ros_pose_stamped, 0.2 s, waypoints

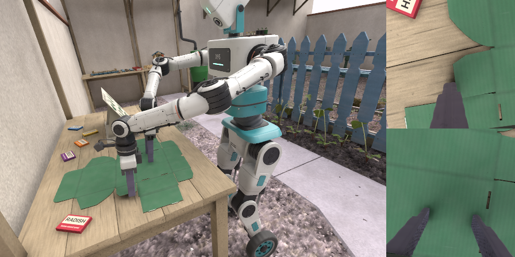R 521 -30 16, 14 0 -99, 0 -100 0, 75. L 623 219 25, 11 1 -99, -1 -100 -1, 0. Base. Camera 572 836 510, -29 -87 -40, -93 35 -8
right_pose: {position: {x: 0.5206, y: -0.0304, z: 0.0161}, orientation: {x: 0.998, y: -0.002, z: 0.068, w: 0.001}}
right_gripper: {position: 0.0754}
left_pose: {position: {x: 0.6227, y: 0.2189, z: 0.0252}, orientation: {x: -0.998, y: 0.003, z: -0.054, w: 0.007}}
left_gripper: {position: 0.0000}
base: {forward: 0.0000, left: 0.0000, turn_left: 0.000}

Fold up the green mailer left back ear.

right_pose: {position: {x: 0.5210, y: -0.0315, z: -0.0028}, orientation: {x: 0.998, y: -0.003, z: 0.070, w: 0.006}}
right_gripper: {position: 0.0764}
left_pose: {position: {x: 0.6245, y: 0.2061, z: 0.0445}, orientation: {x: -0.998, y: 0.007, z: -0.055, w: -0.006}}
left_gripper: {position: 0.0005}
base: {forward: 0.0001, left: 0.0000, turn_left: 0.000}
